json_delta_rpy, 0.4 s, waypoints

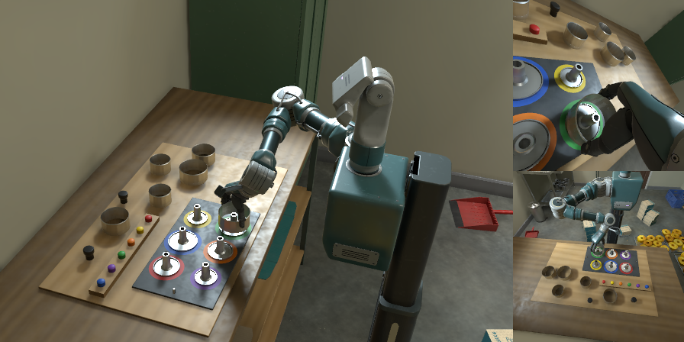R 402 -145 72, -1 0 -100, 70 -72 0, 86, tips 14 -3 124, 24 98 125, 6 98 125, -10 42 56, -22 41 51. Base. Camera 20 1081 1135, 21 -79 -58, -96 -28 4

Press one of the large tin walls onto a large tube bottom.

{"arm": {"position": {"x": 1.9, "y": -0.8, "z": -11.7}, "rotation": {"roll": -0.3, "pitch": -0.2, "yaw": 0.0}, "grip": 0.74, "thumb": {"thumb_x": 5.7, "thumb_y": 68.7, "thumb_z": -18.2}, "index": {"index_x": -2.9, "index_y": -37.2, "index_z": -1.5}, "middle": {"middle_x": -0.6, "middle_y": -33.0, "middle_z": -4.9}, "ring": {"ring_x": -0.2, "ring_y": 0.2, "ring_z": -0.3}, "little": {"little_x": 0.6, "little_y": -0.8, "little_z": 0.7}}}
